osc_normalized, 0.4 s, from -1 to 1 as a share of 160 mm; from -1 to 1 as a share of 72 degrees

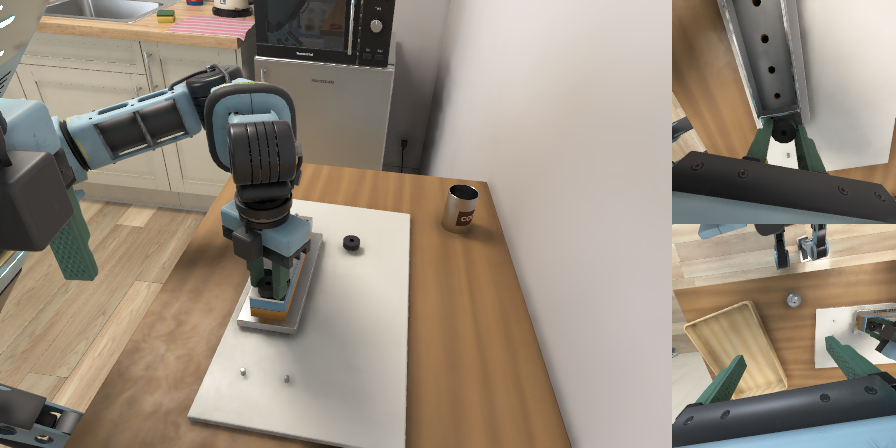R 399 -167 318, 0 0 -100, 0 100 0, 110. L 493 112 87, 0 0 -100, 84 -54 0, 31. Base. Camera 568 -329 529, 3 80 -60, 100 0 5

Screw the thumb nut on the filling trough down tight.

[0.000, 0.000, 0.000, 0.000, 0.000, 0.000, -1.00, 0.002, 0.000, -0.001, 0.000, 0.000, 0.109, 0.17, 0.000, 0.000, 0.000]
